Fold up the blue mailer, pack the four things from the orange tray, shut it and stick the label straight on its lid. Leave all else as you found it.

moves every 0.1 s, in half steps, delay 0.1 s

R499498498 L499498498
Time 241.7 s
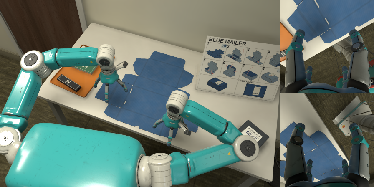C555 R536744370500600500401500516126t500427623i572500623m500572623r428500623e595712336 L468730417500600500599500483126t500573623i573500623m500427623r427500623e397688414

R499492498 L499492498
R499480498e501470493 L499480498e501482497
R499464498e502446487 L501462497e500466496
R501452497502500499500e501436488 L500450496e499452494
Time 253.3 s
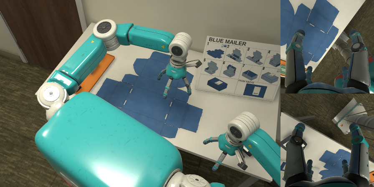C555 R579718333500600500418500557126t500427623i572500623m500572623r428500623e616679273 L537705401501599485583491445126t500573623i573500623m500427623r427500623e470663431

L496502474464494498500e484522515
R498498499 L500498471458492498500e486524515
L502490470453488497500e482526516
L502486472446486495500e475532520
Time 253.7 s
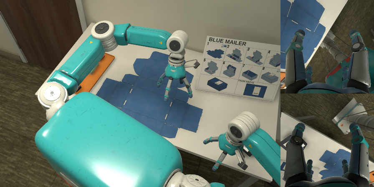C555 R579718333500600500418500557126t500427623i572500623m500572623r428500623e616680273 L538705394506589455586473457126t500573623i573500623m500427623r427500623e466668435

L505476476442482494500e473538521
L511468480438478493500e473538521
L514458490434474495500e466544520
L518448503431470493500e462546520
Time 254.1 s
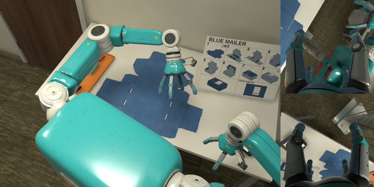C555 R579718333500600500418500557126t500427623i572500623m500572623r428500623e616679273 L540698391518563425589456485126t500573623i573500623m500427623r427500623e460676439

L521446521427466494500e460550518
L525438541426462495500e459548516
L526436565424458497500e452548514
L522440589423454500500e450548513
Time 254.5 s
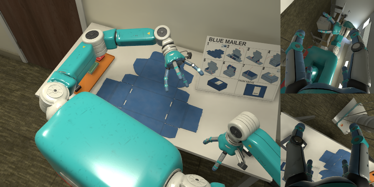C555 R579718333500600500418500557126t500427623i572500623m500572623r428500623e616679273 L546684399544516412584458534126t500573623i573500623m500427623r427500623e451686442

L519450615421450500500e449550511
L515464642418446504500e446552508
L504482662419446507500e445550504
L491506676420444511500e440548501
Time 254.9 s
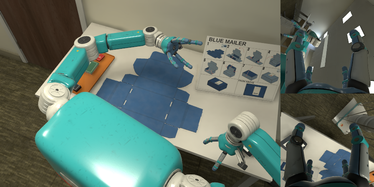C555 R579718333500600500418500557126t500427623i572500623m500572623r428500623e616679273 L550676430575471440561496579126t500573623i573500623m500427623r427500623e440696444

L476530686419444514500e439546499
L462554689419446516500e440544495
L445580687418448518500e439544491
L431600675418450520500e441538490
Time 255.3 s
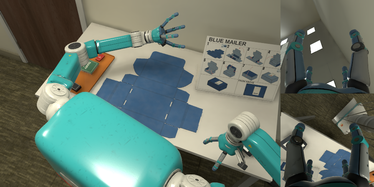C555 R579718333500600500418500557126t500427623i572500623m500572623r428500623e616680273 L542687472592461497524552582126t500573623i573500623m500427623r427500623e427705443

L428604659421452523500e449530490
L451574623435460526500e473514493
L482538580450470527500e496498499
L496516551459478529500
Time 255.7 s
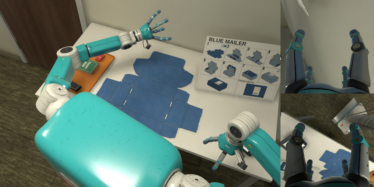C555 R579718333500600500418500557126t500427623i572500623m500572623r428500623e616679273 L531705500591488539490587549126t500573623i573500623m500427623r427500623e421708442

L498512534462484528500
L495514525462488526500
L492516515463492523500e509488503
L481526508464494525500e504496501
